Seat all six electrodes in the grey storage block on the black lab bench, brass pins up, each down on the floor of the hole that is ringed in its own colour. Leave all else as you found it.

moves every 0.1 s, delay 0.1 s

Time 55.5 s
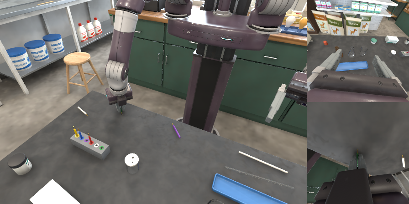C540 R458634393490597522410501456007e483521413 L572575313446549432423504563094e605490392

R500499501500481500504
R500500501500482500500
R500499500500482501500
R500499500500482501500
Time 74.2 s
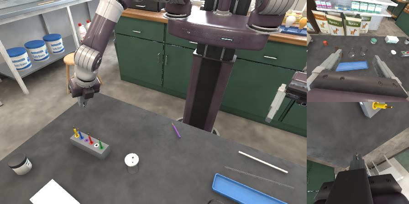C540 R424615380464592516421479442005e477521416 L572575313446549432423504563094e605490392

R513487483485513500500
R514488482484513500500
R514489481484512499500
R515490480484511499500
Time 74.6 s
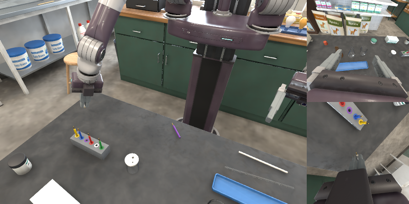C540 R430610373466594503412469465005e480514416 L572575313446549432423504563094e605490392

R515491480483510499500
R515492479482509499500
R515494479481508498500
R514495479481507498500
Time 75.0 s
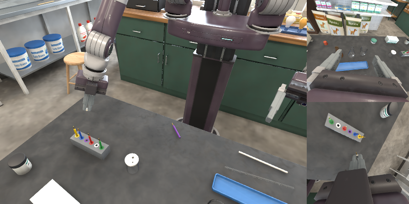C540 R436607363466593484408464486005e483508417 L572575313446549432423504563094e605490392

R513496480481507498500
R512498481481506497500
R510498483483504497500
R509500487486503497500
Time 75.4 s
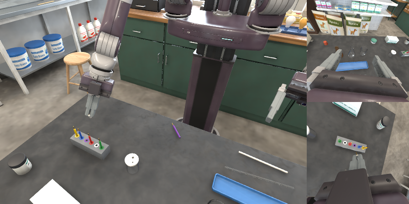C540 R441606355467587463406467505005e484505417 L572575313446549432423504563094e605490392

R508501488486502497500
R508503488485502496500
R509504488483503495500
R508504487482503494500
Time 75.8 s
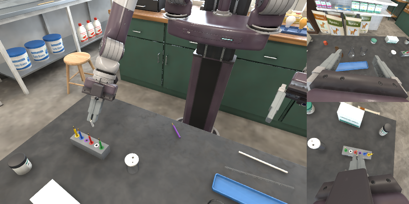C540 R444607348470579447404474515005e486510420 L572575313446549432423504563094e605490392

R506505487481502493500
R503506488481502493500
R501507490481502493500
R500507493484502493500
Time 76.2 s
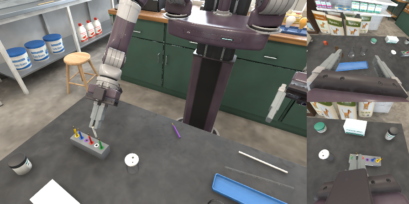C540 R447609343476566429403490523005e487520425 L572575313446549432423504563094e605490392

R500506495487502495500
R499503498492501497500
hold
hold
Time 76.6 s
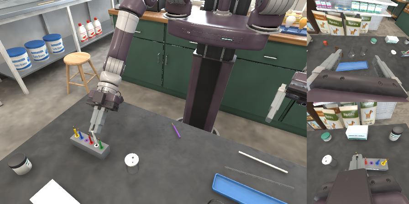C540 R447611340479555420403500526005e485528426 L572575313446549432423504563094e605490392

hold
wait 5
R500502501
R500504501
R500504502
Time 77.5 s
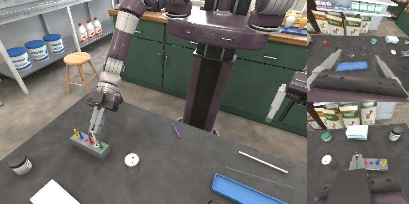C540 R447612341479556420403500526005e485528426 L572575313446549432423504563094e605490392

R500503501
R501503501
R501503501
R501503502
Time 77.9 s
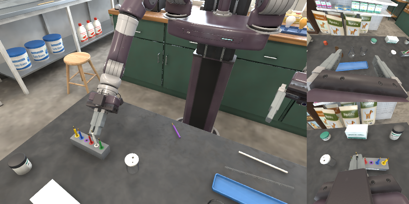C540 R446614340479555419403500526005e485530425 L572575313446549432423504563094e605490392

R501502502500500500500
R500500501
hold
hold
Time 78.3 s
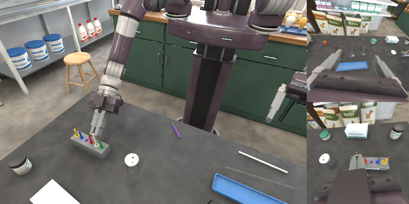C540 R447615341479555419403500526005e485531425 L572575313446549432423504563094e605490392

hold
R501502501
R501506501
R500509501
R500510501
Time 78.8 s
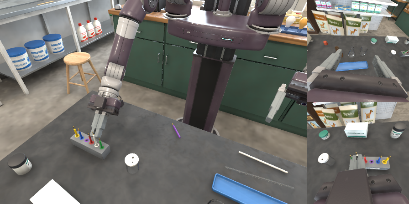C540 R447617341479555419403500526005e485533425 L572575313446549432423504563094e605490392

R500509501
R501507502
R501503502
R501502502
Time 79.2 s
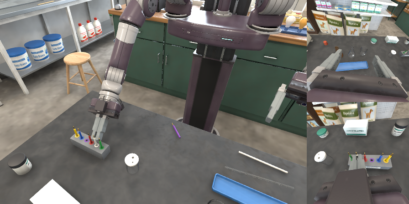C540 R447621341479555419403500526005e484536425 L572575313446549432423504563094e605490392

R500501501
R500501501500500500510
R500501501500500500507
hold
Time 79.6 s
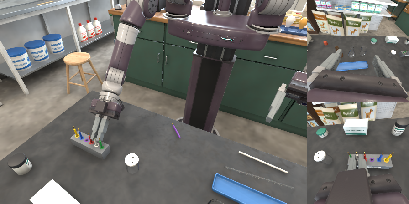C540 R447622341479555419403500526014e484537425 L572575313446549432423504563094e605490392

hold
R501498501
hold
hold
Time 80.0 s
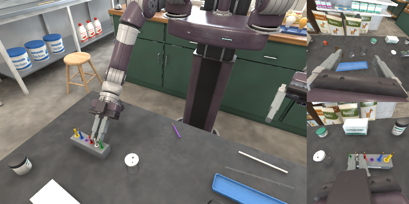C540 R447622341479555419403500526012e484537425 L572575313446549432423504563094e605490392

hold
R505490512
R510482521501502499500
R513481522502507496500
R513487517504512492500
